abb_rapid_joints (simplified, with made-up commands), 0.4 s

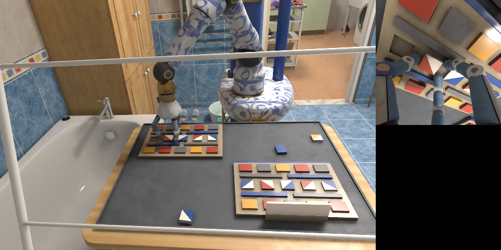R joints 25 33 -21 105 18 44 -150, 405 -305 38, 2 0 -100, -5 100 0, 40, tips 0 -45 147, 17 10 146, -16 9 146. Torso joints 471. Base. Camera 1231 -101 593, -84 -14 -52, -12 99 -8
MoveAbsJ [25.3,33.1,-21.5,105.1,18.2,44.2,-149.6], v10, fine, tool0;
g_MoveTo 39.7;
Set_thumb [0.0,-45.3,146.5];
Set_index [17.4,9.6,146.4];
Set_middle [-16.1,9.0,146.3];
Set_torso [470.5];
Set_base [0.0,0.0,0.0];

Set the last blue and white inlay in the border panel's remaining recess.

MoveAbsJ [24.4,31.6,-21.8,103.4,17.7,47.2,-147.3], v60, fine, tool0;
g_MoveTo 41.5;
Set_thumb [0.0,-45.2,146.5];
Set_index [18.3,9.9,146.4];
Set_middle [-17.7,10.7,146.3];
Set_base [0.0,-0.1,0.0];
